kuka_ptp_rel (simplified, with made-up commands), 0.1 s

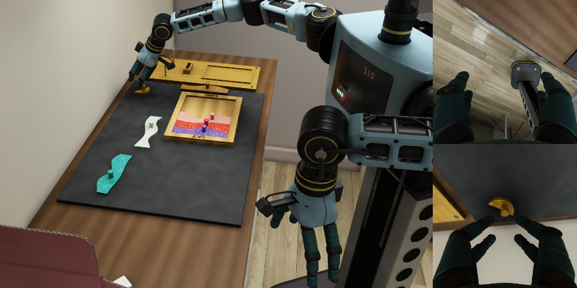R joints 78 80 -98 58 90 -46 -71, 476 -702 69, 35 -27 -90, 61 79 0, 33, tips 19 -24 131, 19 25 131, -19 24 131, -19 -24 131. L joints -23 119 30 113 116 -84 124, 416 317 264, 0 0 -100, 0 -100 0, 112, tips 19 66 131, 19 -66 131, -19 -66 131, -19 66 131. Torso joints 741. Base. Camera 748 773 858, -29 -76 -58, -94 34 2

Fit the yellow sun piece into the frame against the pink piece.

R: PTP_REL {A1 -0.77, A2 -0.38, A3 -0.23, A4 -0.40, A5 0.47, A6 0.87, A7 -0.02}
R: GRIP(22.9)
R: SET_thumb({thumb_x 0.0, thumb_y 2.5, thumb_z 0.0})
R: SET_index({index_x 0.0, index_y -2.9, index_z 0.0})
R: SET_middle({middle_x 0.0, middle_y -3.0, middle_z 0.0})
R: SET_ring({ring_x 0.0, ring_y 3.0, ring_z 0.0})
